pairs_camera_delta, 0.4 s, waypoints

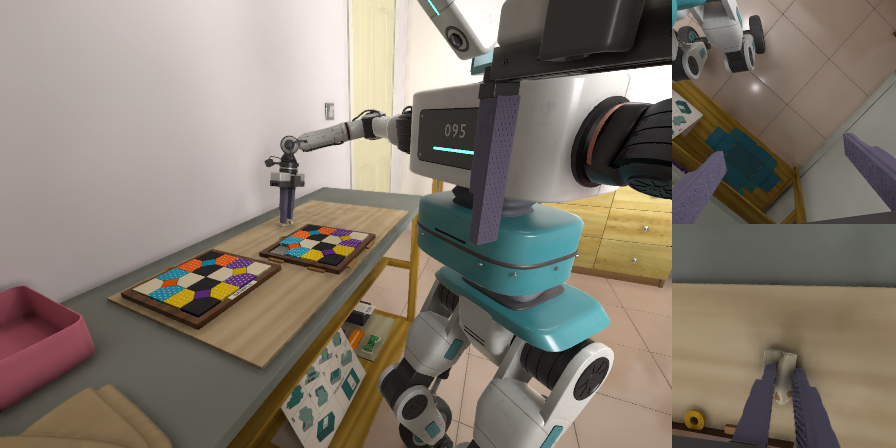R -179 -17 1077, -8 98 19, 55 -12 83, 19. L 158 26 203, 3 94 35, 39 31 -87, 128. Base. Camera 1180, -4 -94 -34

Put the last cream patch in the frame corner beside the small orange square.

R: position x=+4 y=-4 z=+3 rotation rx=+1.1 ry=+0.0 rz=-0.9 grip=-7 | L: position x=-1 y=-1 z=+1 rotation rx=-0.1 ry=+0.0 rz=+0.0 | base forward=+0 left=+0 turn_left=+0.0
